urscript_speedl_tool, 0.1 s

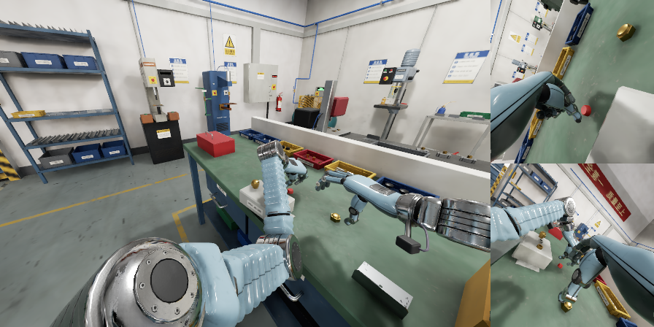R 262 315 384, -14 93 33, -37 -36 86, 100, tips 16 31 126, 25 147 127, 6 147 127, -11 148 122, -28 151 106. L 201 386 595, -19 93 32, -93 -6 -38, 13, tips 17 -62 127, 16 -116 128, 7 -69 81, -10 -63 71, -21 -61 63. Camera 435, 0 44 90, 100 0 0

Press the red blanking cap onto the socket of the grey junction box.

speedl(in_tool([0.000, 0.000, 0.000, 0.00, 0.00, 0.00]), a=5) # right
rq_move(19) # right
set_thumb([0.000, 0.000, 0.000]) # right
set_index([0.000, 0.000, 0.000]) # right
set_middle([0.000, 0.000, 0.000]) # right
set_ring([0.000, 0.000, 0.000]) # right
set_little([0.000, 0.000, 0.000]) # right
speedl(in_tool([0.022, -0.003, 0.062, 0.00, 0.00, 0.00]), a=5) # left
rq_move(223) # left
set_thumb([0.000, 0.000, 0.000]) # left
set_index([0.000, 0.000, 0.000]) # left
set_middle([0.000, 0.000, 0.000]) # left
set_ring([0.000, 0.000, 0.000]) # left
set_little([0.000, 0.000, 0.000]) # left
